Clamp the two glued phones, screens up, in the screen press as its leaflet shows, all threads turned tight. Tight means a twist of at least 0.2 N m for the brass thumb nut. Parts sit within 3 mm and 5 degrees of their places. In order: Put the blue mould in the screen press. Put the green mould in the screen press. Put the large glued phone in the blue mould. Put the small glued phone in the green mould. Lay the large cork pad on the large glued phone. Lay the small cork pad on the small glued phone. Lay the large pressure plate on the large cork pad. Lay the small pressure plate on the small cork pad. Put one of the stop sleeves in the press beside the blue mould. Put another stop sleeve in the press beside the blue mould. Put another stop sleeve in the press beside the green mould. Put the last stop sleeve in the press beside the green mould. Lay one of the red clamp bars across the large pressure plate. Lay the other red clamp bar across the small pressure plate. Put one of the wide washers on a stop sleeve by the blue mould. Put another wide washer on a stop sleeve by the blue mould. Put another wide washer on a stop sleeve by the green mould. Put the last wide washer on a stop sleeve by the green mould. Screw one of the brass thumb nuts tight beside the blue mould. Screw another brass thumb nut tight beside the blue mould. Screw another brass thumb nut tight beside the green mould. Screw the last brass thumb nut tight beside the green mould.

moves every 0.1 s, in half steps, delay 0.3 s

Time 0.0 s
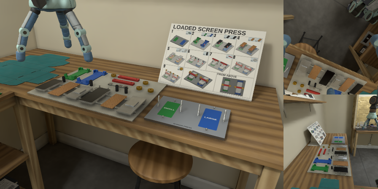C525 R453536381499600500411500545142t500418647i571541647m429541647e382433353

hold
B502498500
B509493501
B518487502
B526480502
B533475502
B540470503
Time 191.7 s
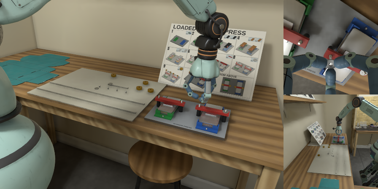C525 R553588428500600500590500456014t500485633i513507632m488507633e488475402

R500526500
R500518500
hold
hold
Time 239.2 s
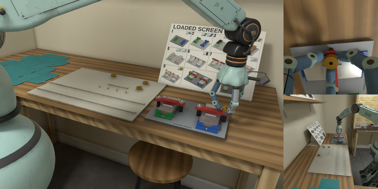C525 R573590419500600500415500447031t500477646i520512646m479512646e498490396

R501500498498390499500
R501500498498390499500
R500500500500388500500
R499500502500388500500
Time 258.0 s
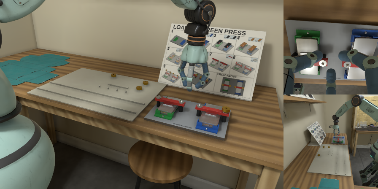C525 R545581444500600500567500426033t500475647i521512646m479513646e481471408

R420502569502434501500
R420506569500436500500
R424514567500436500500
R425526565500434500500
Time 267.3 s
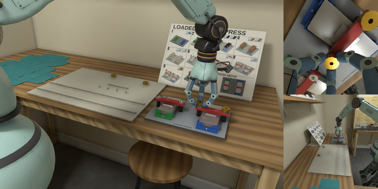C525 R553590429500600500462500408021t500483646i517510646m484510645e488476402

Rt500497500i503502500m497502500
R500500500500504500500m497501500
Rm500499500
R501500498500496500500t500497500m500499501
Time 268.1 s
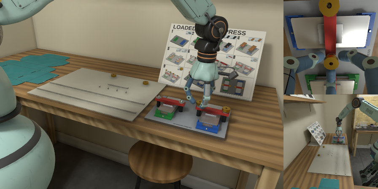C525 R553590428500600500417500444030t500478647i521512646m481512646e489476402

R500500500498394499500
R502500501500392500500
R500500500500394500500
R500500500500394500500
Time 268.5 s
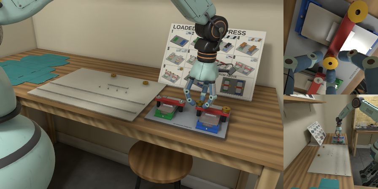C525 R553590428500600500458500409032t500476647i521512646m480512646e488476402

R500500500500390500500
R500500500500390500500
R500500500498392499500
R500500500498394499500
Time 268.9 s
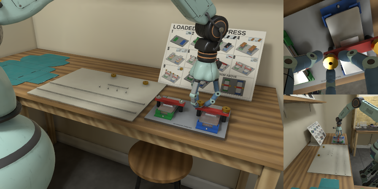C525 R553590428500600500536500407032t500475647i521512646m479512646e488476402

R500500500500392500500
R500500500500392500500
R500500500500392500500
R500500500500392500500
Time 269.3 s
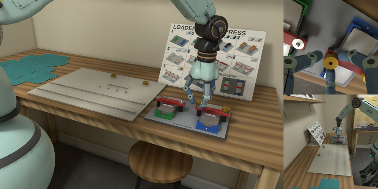C525 R553590428500600500593500462032t500475647i521512646m479512646e488476402

R500500500500392500500
R500500500498390499500
R500500500498394499500
R500500500500394500500
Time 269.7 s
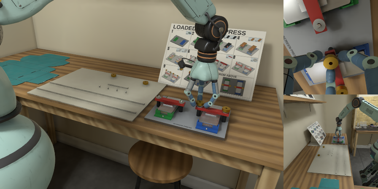C525 R553590428500600500591500541032t500475647i521512646m479512646e488476402

R500500500500390500500
R500500500498392499500
R500500500498390499500
R500500500500392500500
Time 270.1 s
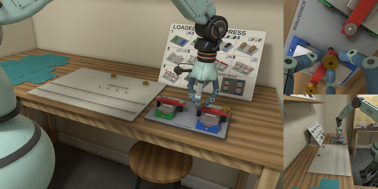C525 R553590428500600500534500594032t500475647i521512646m479512646e488476402

R500500500500392500500
R500500500498392499500
R500500500498392499500
R500500500500390500500t500505500i496498500m504498500
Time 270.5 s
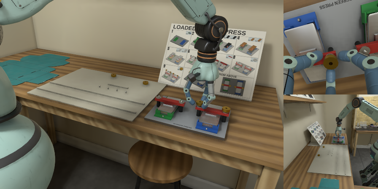C525 R553590428500600500455500589032t500475647i521512646m479512646e488476402

R500500500500390500500
R500500500500398500500t500505500i496498500
R500500500500436500500t500505500i496498500m504498500
Rt500501499i499499499m501499499
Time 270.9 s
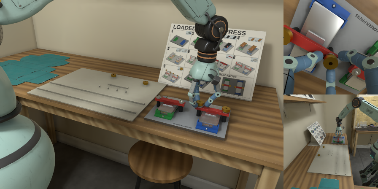C525 R553590428500600500404500529029t500477647i520511647m481511646e488476402

Rt500505498i494496497m506497497
R500502500500508500500t500509495i489493494m512494494
R500500500500546500500t500511495i487491493m514493493
R500500500500588500500
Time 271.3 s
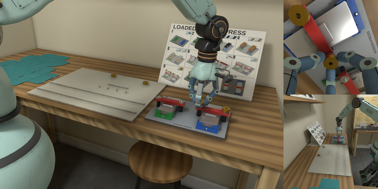C525 R553590428500600500400500491025t500480647i517511647m482510647e489476402

R500500500500606500500i487493494m512492494
R500500500500610500500
R500498500500612500500i486495493m511491494
R500498500500610500500
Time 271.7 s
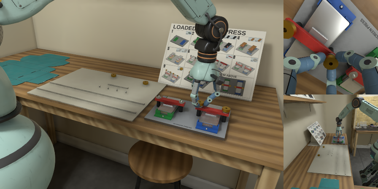C525 R553590428500600500406500534022t500481646i517508646m484511646e489476402

R500500500500610500500
R500500500502612501500
R500498500502612501500
R500498500500610500500
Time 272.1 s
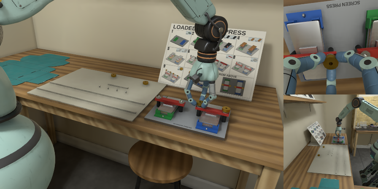C525 R553590428500600500461500592022t500481646i517509646m484510646e488476402

R500498500500610500500
R500498500500612500500
R500500500502610501500
R500500500502610501500
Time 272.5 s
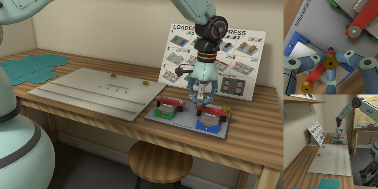C525 R553590428500600500542500591022t500481646i517509646m484510646e488476402

R500498500500610500500
R500498500500612500500i486495494m510491494
R500498500500612500500
R500498500500610500500
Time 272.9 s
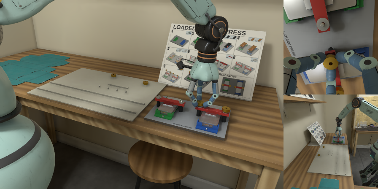C525 R553590428500600500595500531022t500481646i517509646m484510646e489476402

R500498500500610500500
R500498500501612498500
R500498500501612498500
R500498500502610501500
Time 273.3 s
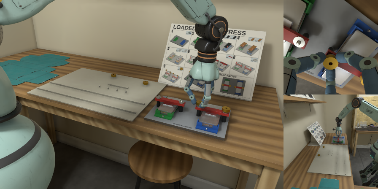C525 R553590428500600499587500451022t500481646i516509646m484509646e489476402

R500498500502612501500
R500498500500612500500
R500498500500612500500
R500498500500610500500t500508497i490496495m509493496
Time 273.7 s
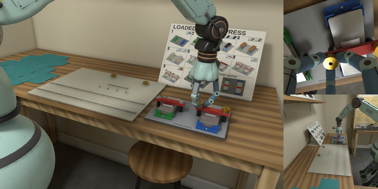C525 R553590428499600500523500403022t500481646i516509646m483509646e489476402

R500498500500612500500t500503499i497498499m503498499
R500498500500604500500t500499500i501500500m499500500
R500498500500564500500t500497500i503502500m497501500
R500500500500524500500t500496500m497501500
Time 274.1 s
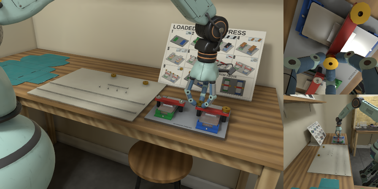C525 R553590428500600500443500418022t500481646i516510646m483509646e489476402

hold
Ri502501500
R498500499500492500500t500499500i502501500m499501500
R498500499500454500500t500499500
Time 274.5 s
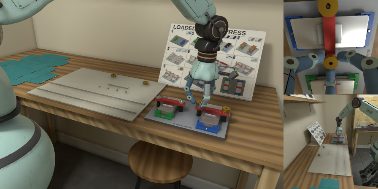C525 R553590428500600500416500446028t500478646i519511646m481511646e489476402

R500500500500412500500m499501500
R502500501500394500500
R500500500500390500500
R500500500500390500500
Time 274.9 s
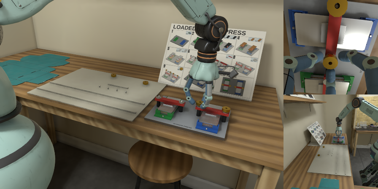C525 R553590428500600500431500428032t500476646i521512646m480512646e488476402

R500500500500388500500
R500500500500390500500
R500500500500388500500
R500500500500388500500
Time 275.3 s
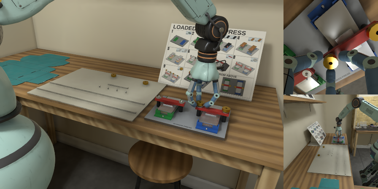C525 R553590428500600500505500400033t500476646i521512646m479512647e489476402

R500500500498388499500
R500500500498390499500
R500500500500390500500
R500502500500388500500
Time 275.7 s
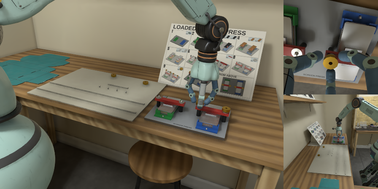C525 R553590428500600500578500437033t500476646i521512646m479512647e489476402

R500500500500388500500
R500500500500388500500
R500500500500390500500
R500500500500390500500
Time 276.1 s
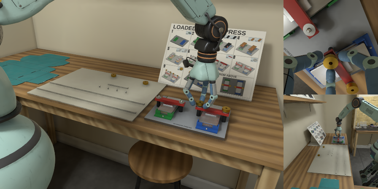C525 R553590428500600500599500515033t500476646i521512646m479512647e489476402

R500500500500388500500
R500500500498388499500
R500500500498388499500
R500500500500388500500
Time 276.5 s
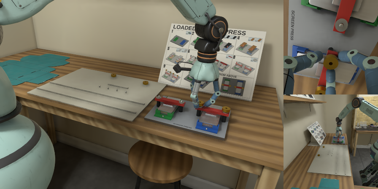C525 R553590428500600500557500583033t500476646i521512646m479512647e489476402

R500500500500392500500
R500500500498390499500
R500500500498388499500
R500500500500388500500
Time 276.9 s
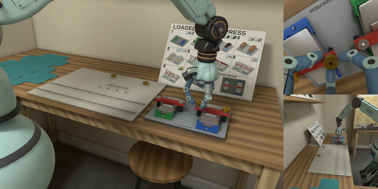C525 R553590428500600500477500597033t500476646i521512646m479512647e489476402

R500500500500388500500t500505500i496498500m504498500
R500500500500390500500
R500500500500396500500m504498500
R500500500500436500500t500502500i496498500m504497500
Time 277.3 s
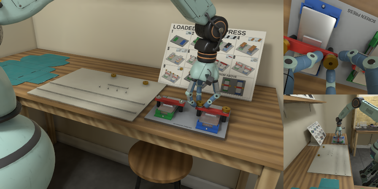C525 R553590428500600500413500549033t500476646i521512646m479512647e489476402

R500500500500476500500t500499500i496498500m504497500
Rt500501500i500499500m501500500
R500500500500508500500t500505498i496497497m506498497
R500502500500546500500t500510496i490494494m511494494
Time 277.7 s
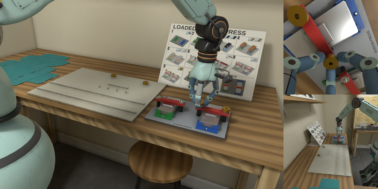C525 R553590428500600500400500491024t500480647i517511647m482510647e489476402

R500502500500588500500t500512495i486492493m514492492
R500500500500606500500
R500500500500612500500
R500500500500610500500i487494493
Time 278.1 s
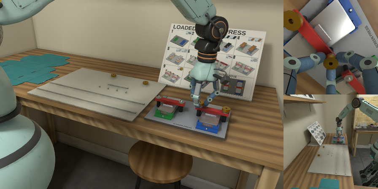C525 R553590428500600500401500513022t500481646i516509646m484510646e489476402

R500498500500610500500
R500498500500610500500
R500500500502612501500
R500500500502612501500
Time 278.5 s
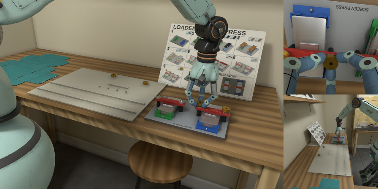C525 R553590428500600500443500582021t500482646i516509646m484510646e489476402

R500498500500612500500
R500498500500612500500
R500500500500610500500
R500498500502610501500i486495494m512491494
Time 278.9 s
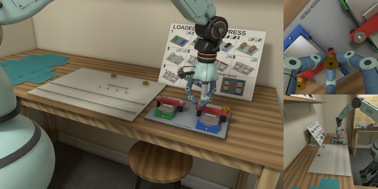C525 R553590428500600500522500597021t500482646i516509646m484510646e489476402

R500498500502610501500
R500500500500612500500
R500500500500612500500
R500498500500610500500
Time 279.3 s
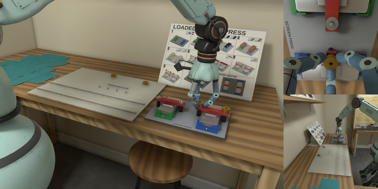C525 R553590428500600500587500550021t500482646i516510646m484509646e489476402

R501498498500612500500
R501500498500612500500
R500500500501610498500
R500498500501612498500
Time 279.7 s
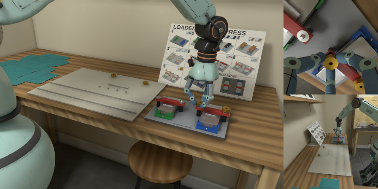C525 R553590428500600499595500470021t500482646i515510646m484509647e489476402

R500498500502610501500
R500500500502612501500
R500498500500612500500
R498498499500614500500
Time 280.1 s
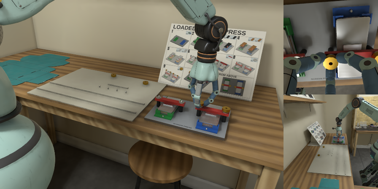C525 R553590428500600500542500409021t500482646i515510646m483509647e489476402

R500500500500612500500t500508497i490495496m510494495
R500498500500610500500t500503499i497498499m503498499
R500498500500604500500t500499500i501501500m499500500
R500500500500566500500t500497500i502502500m497501500
